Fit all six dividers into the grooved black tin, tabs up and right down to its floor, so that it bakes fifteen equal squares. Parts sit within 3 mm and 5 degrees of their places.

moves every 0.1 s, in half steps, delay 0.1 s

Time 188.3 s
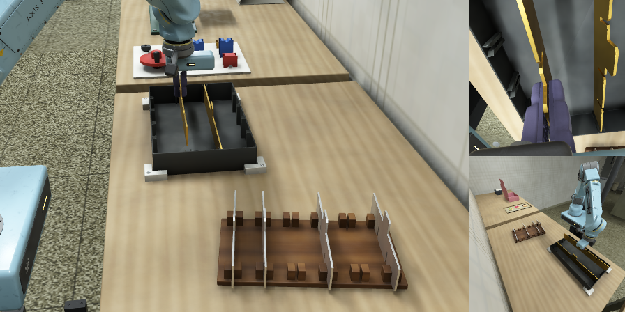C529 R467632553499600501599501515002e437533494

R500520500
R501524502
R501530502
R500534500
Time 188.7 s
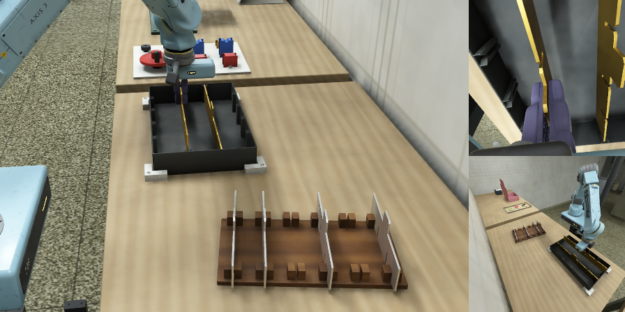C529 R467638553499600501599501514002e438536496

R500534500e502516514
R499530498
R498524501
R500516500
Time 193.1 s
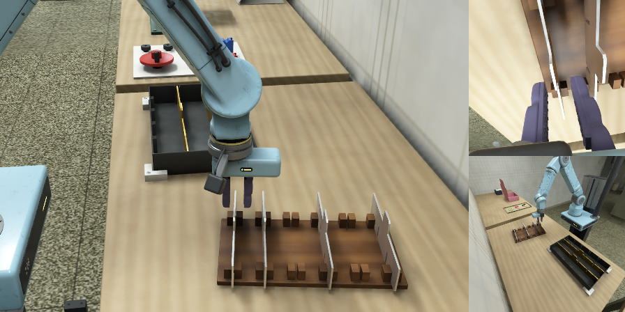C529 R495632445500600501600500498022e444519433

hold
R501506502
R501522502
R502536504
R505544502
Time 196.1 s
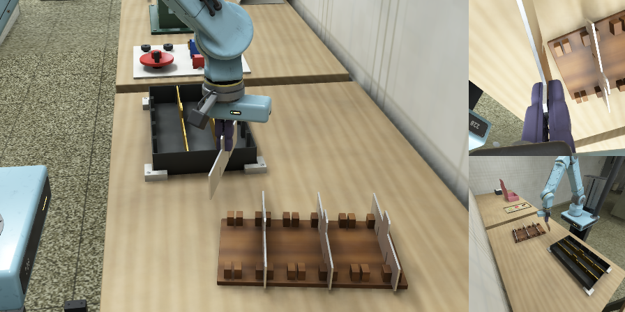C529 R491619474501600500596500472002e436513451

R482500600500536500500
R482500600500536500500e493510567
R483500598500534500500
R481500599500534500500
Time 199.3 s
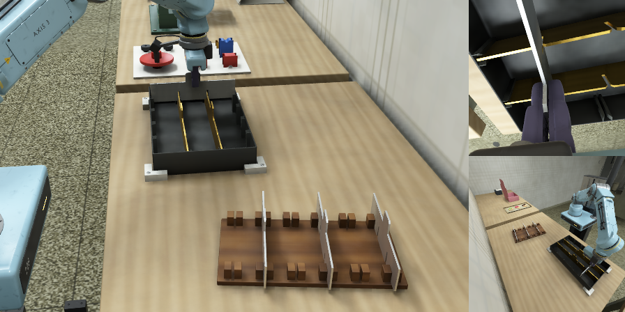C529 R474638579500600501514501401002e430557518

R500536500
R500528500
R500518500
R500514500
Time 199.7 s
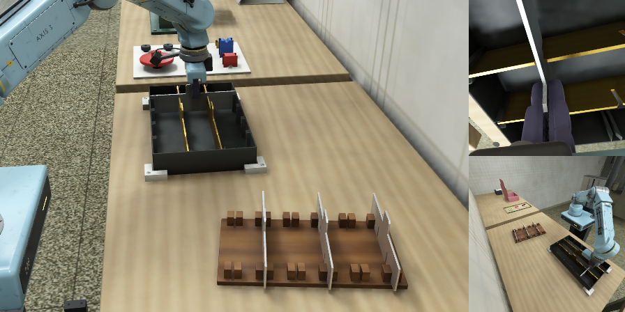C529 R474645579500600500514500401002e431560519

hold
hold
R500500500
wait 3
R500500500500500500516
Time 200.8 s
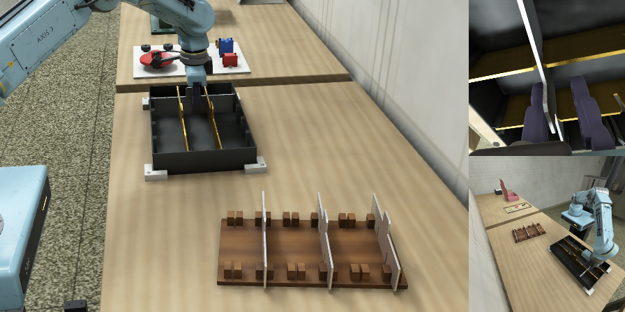C529 R474646579499600501514501401022e431561519

R500480504
R499458507
R498430505
R503420488500496500500
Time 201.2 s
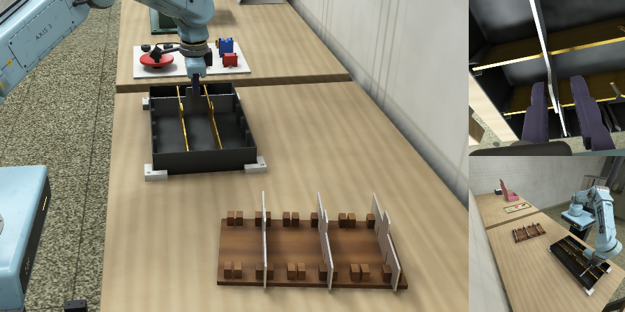C529 R474637581500600501514501401022e430557518

R512428453500492500500
R519452421500486500500
R523476406500480500500
R525492401498474501500
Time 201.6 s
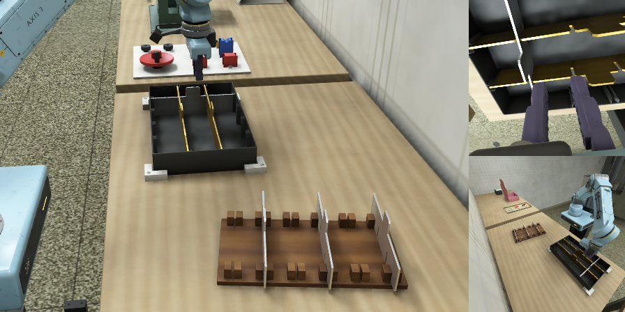C529 R478625566500600501524501403022e431541507

R526502398498468501500
R524506399500464500500
R524506397500464500500
R524504399498464501500
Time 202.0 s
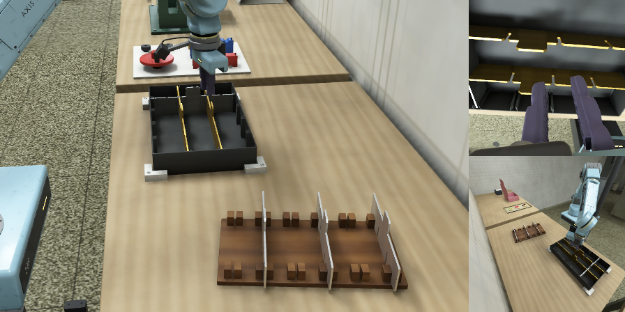C529 R483626543500600501548501412022e435531493

R525506401498464501500
R526506398500464500500
R524506399500466500500
R524506399500464500500
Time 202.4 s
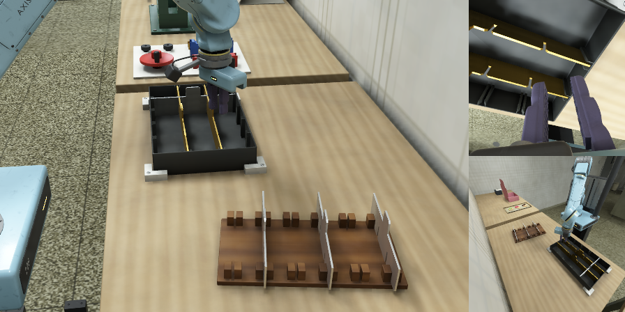C529 R489627520500600501570501429022e440526479

R525506401500464500500
R523506402498466501500
R524506399498466501500
R524506399500464500500
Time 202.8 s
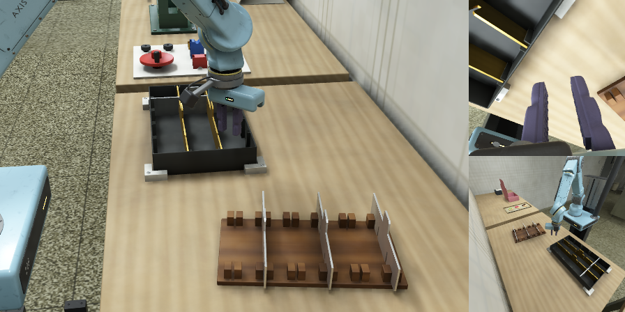C529 R494629498500600500587500451022e445523465

R525506401500464500500
R524504399500464500500
R524506397500464500500
R525506401500468500500
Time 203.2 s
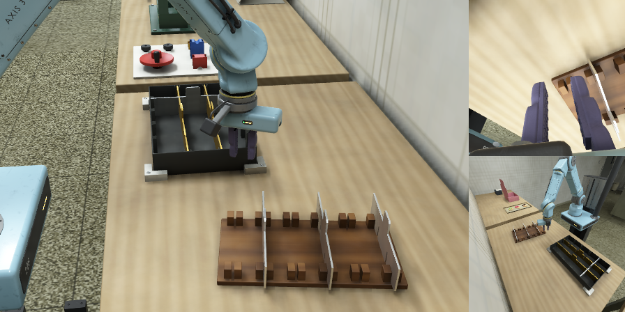C529 R499630476500600500597500477022e448522450

R524506399500472500500
R524506399500478500500
R523506404500484500500
R521506416500490500500
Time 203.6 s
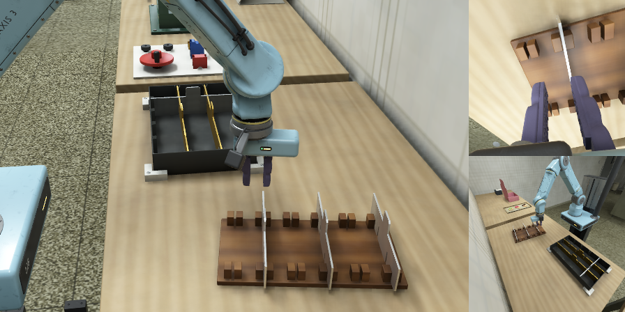C529 R505631454500600501600500495022e450523436

R515504441
R509502463
hold
hold
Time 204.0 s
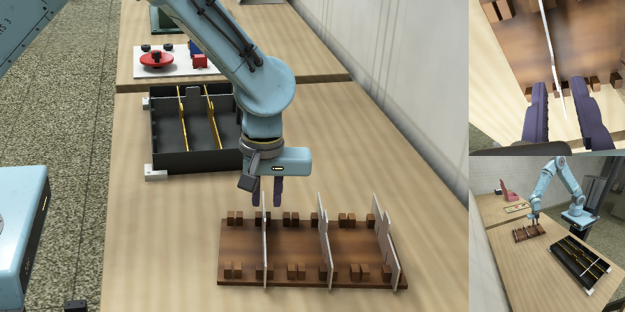C529 R507632445500600501600500496022e451524430

R500500500
hold
R500506500
R501522502500498500500
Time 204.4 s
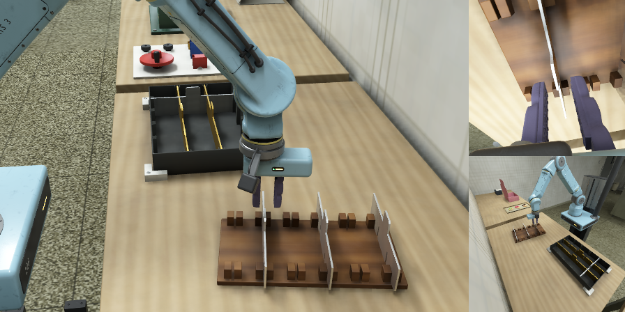C529 R507632445500600501600500496022e451524430

R505536502
R507544501
R506544499
R504536500
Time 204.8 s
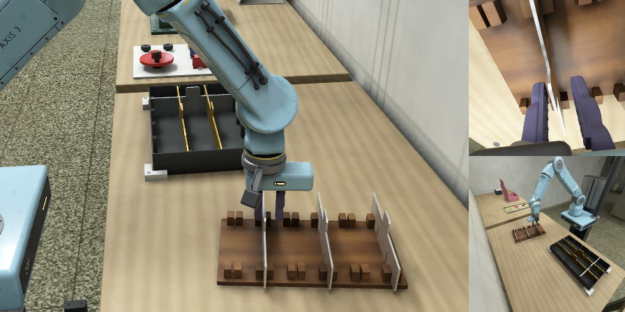C529 R508641445500600501600500497022e456529431

R504522500
hold
R500502500
R500500500500500500478
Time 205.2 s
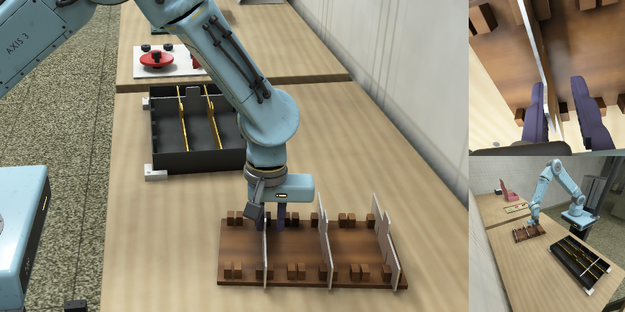C529 R509644445500600501600500497022e458531431

hold
hold
hold
hold
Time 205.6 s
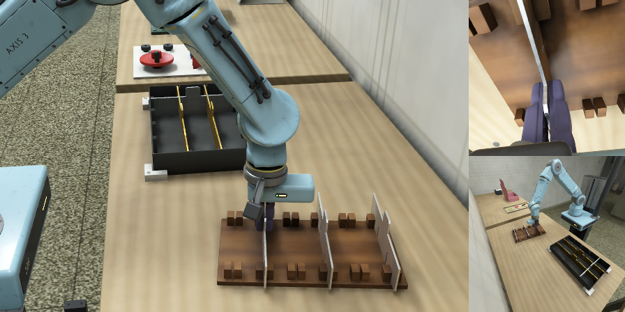C529 R509644445500600501600500497003e458531431

hold
hold
hold
R498484501
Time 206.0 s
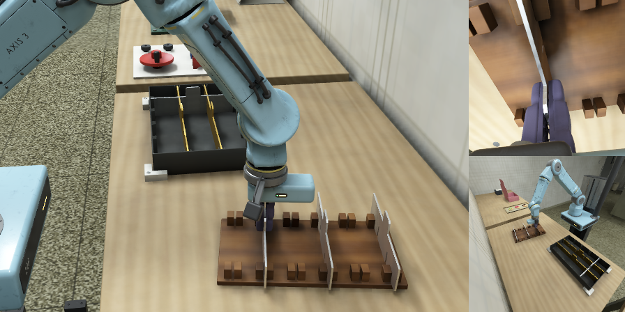C529 R509644445500600500600500497002e458531431

R498464501
R500442500
R499426503
R493418523500504500500
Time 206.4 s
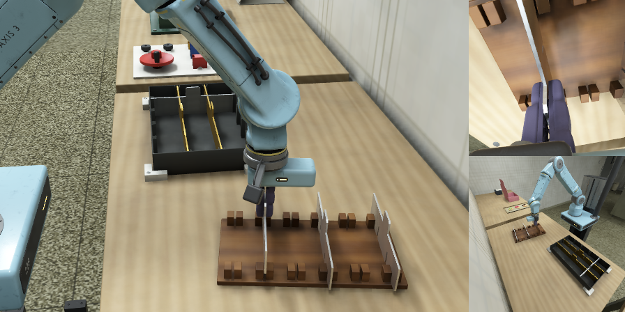C529 R508632445500600500600500497002e452525431

R486420550500510500500
R480444577500520500500
R475468595500528500500
R475488595500532500500
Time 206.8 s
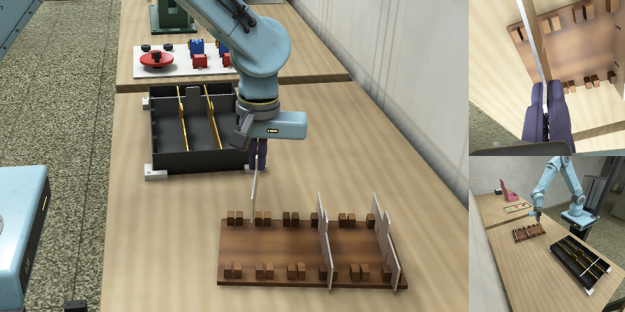C529 R504620461500600501599500483002e444518439

R474494593500536500500
R476498588500536500500
R475500590500536500500
R475502590500536500500
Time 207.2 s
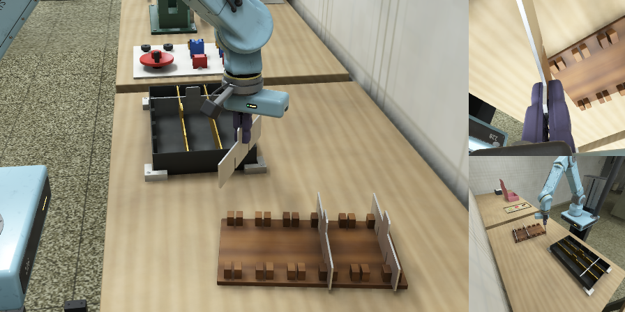C529 R499619481500600500590500457002e442517452

R475500590500536500500
R476500588500538500500
R476500588500538500500
R476500588500536500500
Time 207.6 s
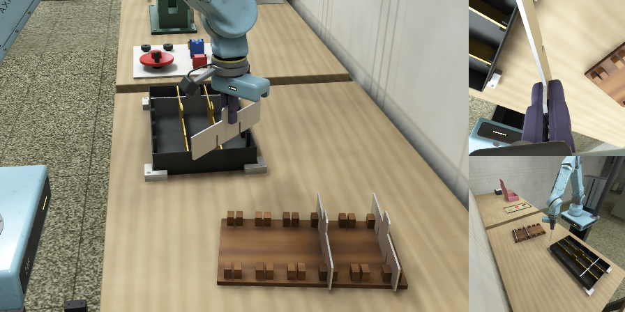C529 R493619500500600500574500433002e440519465

R477500590501536502500
R475500590500538500500
R475500590500538500500
R476500588500536500500
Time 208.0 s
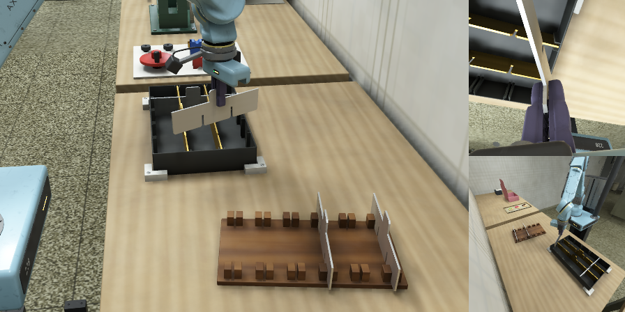C529 R488619520500600500552500415002e437522477

R477500590500536500500
R473502591502536499500
R473502596502536499500
R472502598501530502500
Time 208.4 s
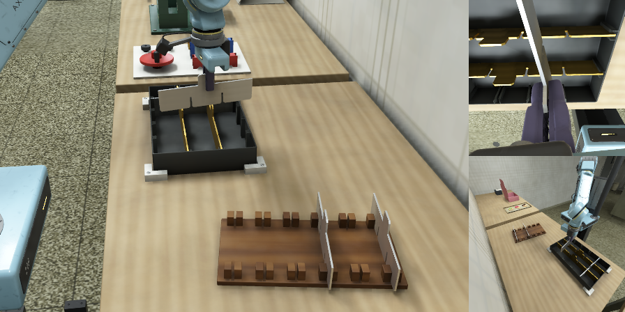C529 R483620540500600501526501404002e433527490

R472508603500524500500
R474528593500514500500
R481544574502506499500
R491546539
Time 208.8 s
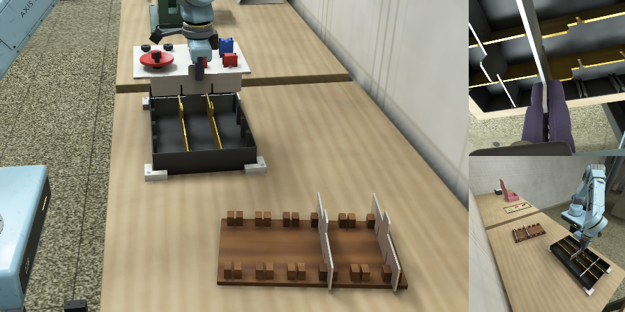C529 R477625560499600501514501401002e432538504

R497538512
R500522500
hold
hold
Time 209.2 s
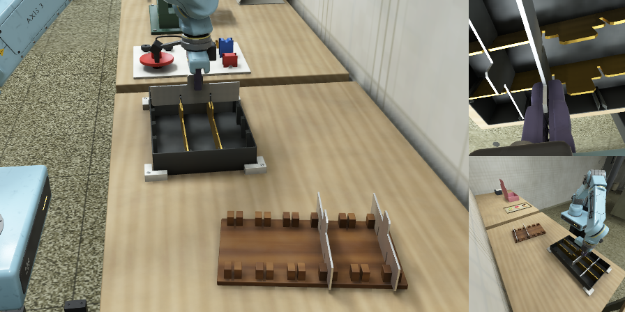C529 R477631562500600501514501401002e432541506

hold
R499508498498500501500
R499518498
R500524500
R500526500
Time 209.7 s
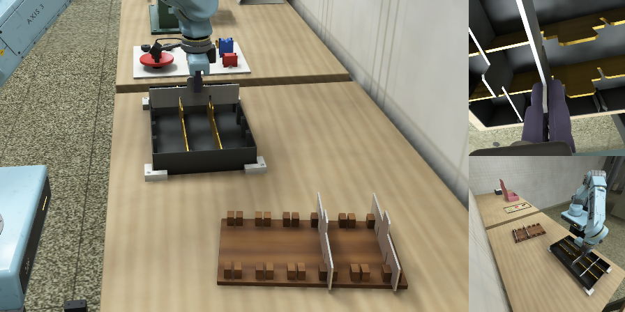C529 R477633562499600500514501401002e433542506

R498534501
R498542501
R500538500
R500532500
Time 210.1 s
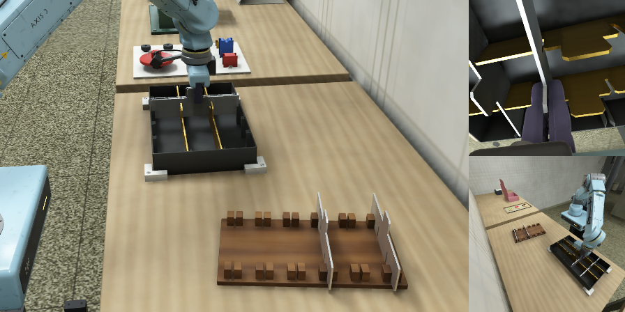C529 R477641562499600501514501401002e435546508

R500524500
R500516500
hold
hold
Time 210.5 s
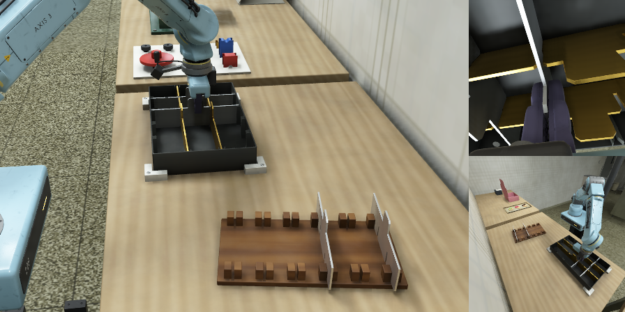C529 R477646562499600501514501401002e435548509

R500502500500500500516
hold
hold
hold
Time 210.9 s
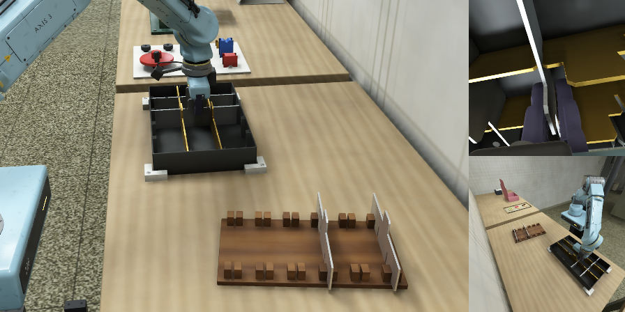C529 R477646562499600501514501401021e435549509

R500498500
R500484504
R499462507
R498436505
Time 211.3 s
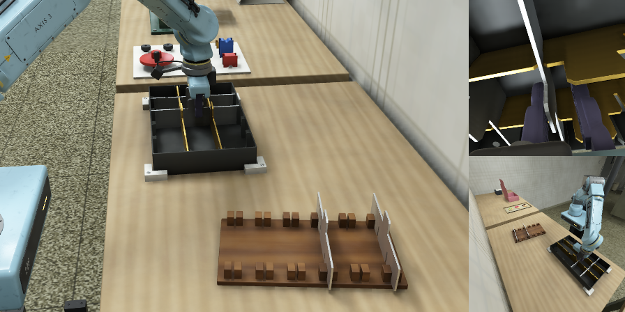C529 R477643563499600501514501401022e434547509

R503418497
R516426468500494500500
R530442440500488500500
R540468418500480500500
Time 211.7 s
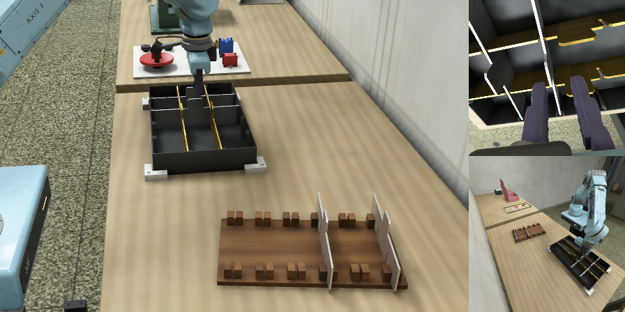C529 R479628558500600501517501401022e433537501

R542488409500472500500
R543500410498468501500
R543504410498466501500
R541506411500466500500
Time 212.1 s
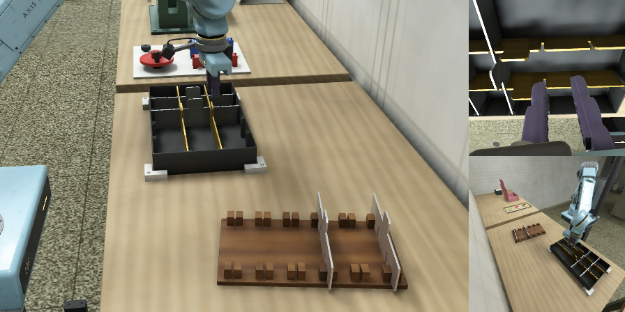C529 R488625539500600500538500408022e440531489

R540506414500466500500
R539506416500466500500
R540506414498466501500
R541506411498464501500
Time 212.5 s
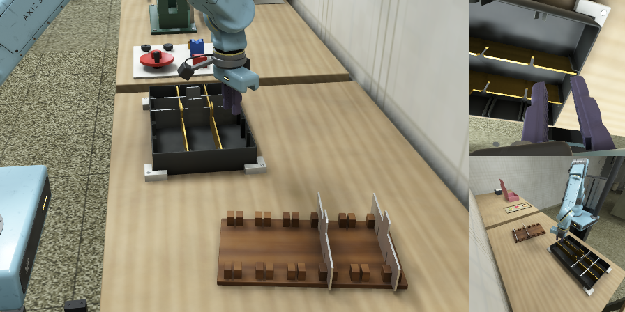C529 R497627520500600500561501421022e446529476

R540506414500464500500
R540506414500466500500
R542506413500466500500
R540506414500466500500
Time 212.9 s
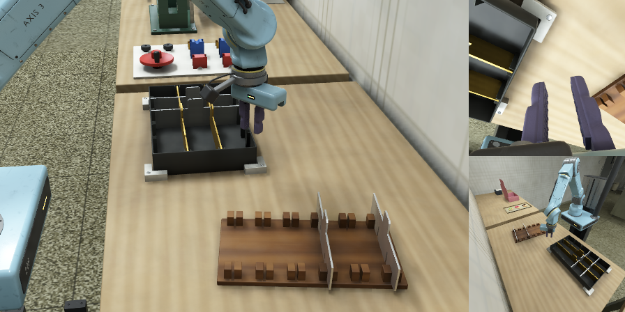C529 R506628500500600500580500440022e452529464

R540506414500466500500
R540506414500464500500
R541506411500464500500
R541508411500466500500
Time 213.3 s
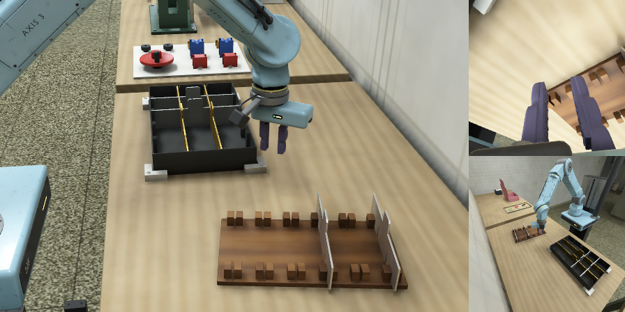C529 R515629481500600500594500465022e457531451

R540506414502466499500
R541506411500468500500
R543508406500474500500
R542508413500482500500
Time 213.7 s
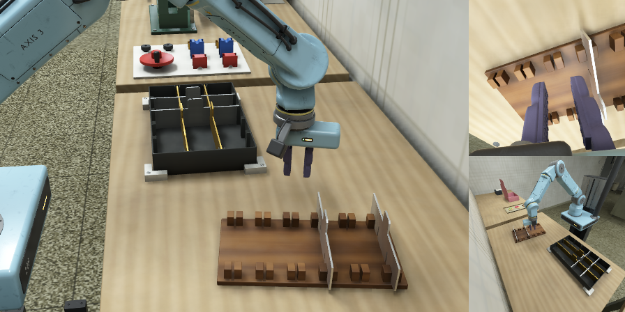C529 R524631461500600500599500489022e461535437

R536506420499488498500
R527502439
R519502459500498500500
R509502481
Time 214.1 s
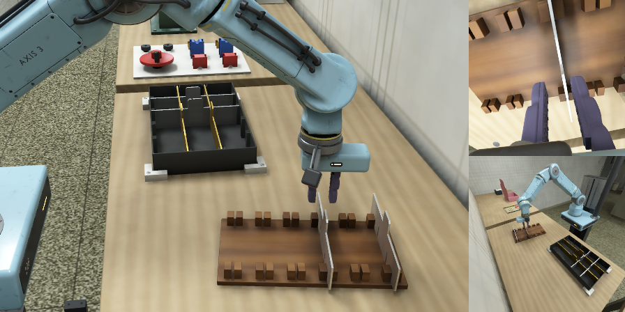C529 R531632446501600500600499497022e464539430

hold
hold
R503516501
R504534500
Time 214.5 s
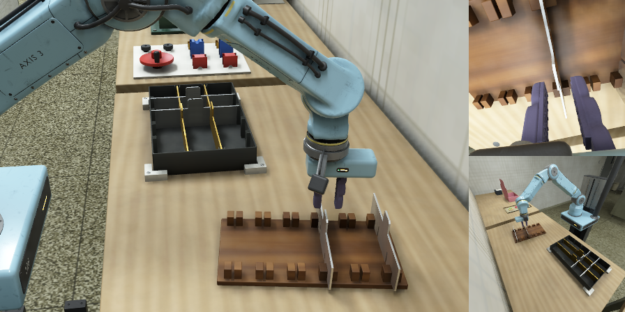C529 R532632444501600500600499497022e464540430

R507546501
R507544501502500499500
R506536499
R504524500
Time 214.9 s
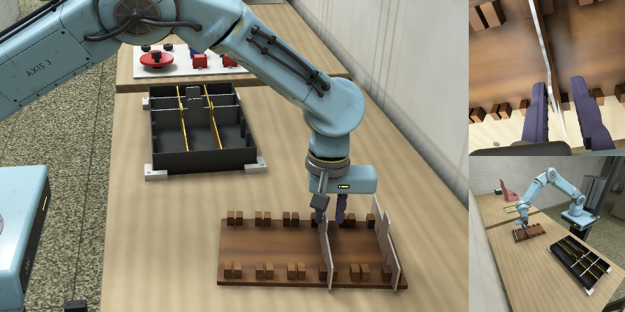C529 R533642444500600501600500497022e468545429

R503512501
hold
hold
R500500500500500500478
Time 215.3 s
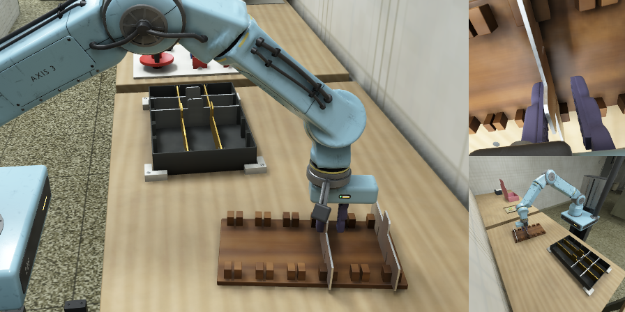C529 R534644444501600501600499497022e469546429

hold
hold
hold
hold
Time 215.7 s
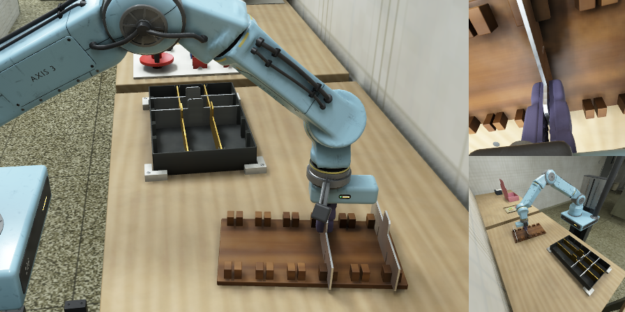C529 R534644444501600501600499497003e469546429

hold
hold
hold
R499484498
